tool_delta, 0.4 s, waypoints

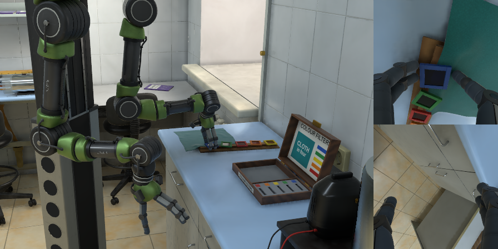R -61 718 1132, 48 85 -21, 78 -52 -34, 126, tips 0 -75 146, 12 74 147, -12 74 147. L 108 731 1809, 13 99 5, -34 0 94, 54, tips 0 36 145, 12 -35 146, -12 -35 146. Base. Camera 759, 0 33 94, 100 -1 0

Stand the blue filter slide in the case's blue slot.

R500500500i500500500m500500500 L500500503500500500477t500488498i500510499m500510499 B500500500
